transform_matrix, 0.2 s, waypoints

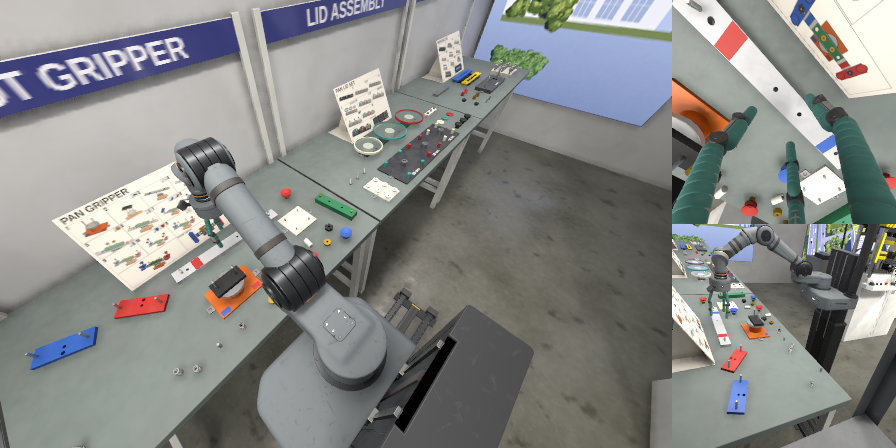R 668 -9 74, 0 0 -100, 100 0 0, 84. Base. Camera -6 110 793, 44 -46 -77, -73 -69 0
matrix: -0.004 1.000 0.002 0.668 1.000 0.004 0.000 -0.009 0.000 0.002 -1.000 0.074; gripper: 0.084
base: 0.000 0.000 0.000

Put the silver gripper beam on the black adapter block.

matrix: -0.005 1.000 0.003 0.668 1.000 0.005 -0.004 -0.008 -0.004 0.003 -1.000 0.074
base: 0.000 -0.009 -0.001
